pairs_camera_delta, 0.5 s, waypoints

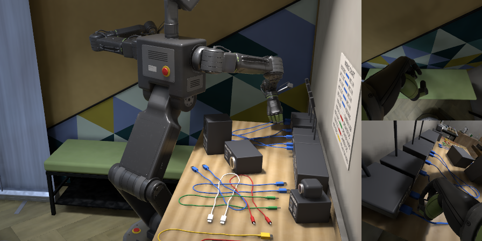R 519 24 2133, 32 91 25, -20 32 -93, 0, tips 18 39 106, 19 52 108, 7 44 65, -10 41 58, -21 40 53. L -66 -370 2443, 55 81 20, 17 12 -98, 9, tips 18 -30 107, 18 -64 108, 7 -44 74, -10 -40 66, -21 -39 60. Base. Camera 794, 0 -94 -35

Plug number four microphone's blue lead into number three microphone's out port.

R: position x=+7 y=-1 z=-1 rotation rx=-0.1 ry=+0.8 rz=+0.4 thumb thumb_x=+5 thumb_y=+29 thumb_z=-24 index index_x=+7 index_y=-27 index_z=-26 middle middle_x=+0 middle_y=+1 middle_z=-3 ring ring_x=+0 ring_y=+3 ring_z=-2 little little_x=+0 little_y=+1 little_z=-2 | L: position x=+0 y=+0 z=+0 grip=+1 thumb thumb_x=+0 thumb_y=+0 thumb_z=+0 index index_x=+0 index_y=+0 index_z=+0 middle middle_x=+0 middle_y=+0 middle_z=+0 ring ring_x=+0 ring_y=+0 ring_z=+0 little little_x=+0 little_y=+0 little_z=+0 | base forward=+0 left=+0 turn_left=+0.0
